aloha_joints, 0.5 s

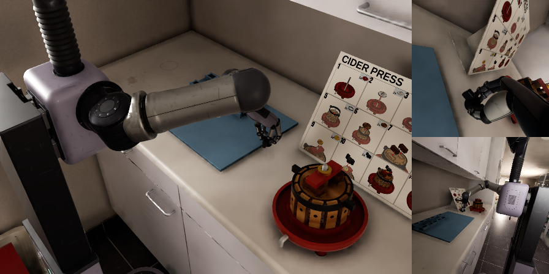R joints 109 41 51 110 -113 -86 136, 486 -195 54, 0 0 -100, 41 -91 0, 17, tips 12 23 104, 20 54 105, 5 53 105, -8 36 47. Torso joints 846. Base. Camera -231 -888 868, 46 63 -63, 78 -63 -7
[1.903, 0.719, 0.893, 1.917, -1.968, -1.506, 2.378, 0.22, 0.012, 0.023, 0.104, 0.020, 0.054, 0.105, 0.005, 0.053, 0.105, -0.008, 0.036, 0.047, 0.846, 0.000, 0.000, 0.000]

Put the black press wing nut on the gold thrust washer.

[2.146, 1.101, 0.765, 2.159, -2.170, -1.346, 1.894, 0.03, 0.014, 0.040, 0.099, 0.019, 0.044, 0.102, 0.005, 0.046, 0.102, -0.008, 0.036, 0.047, 0.847, 0.000, 0.000, 0.000]
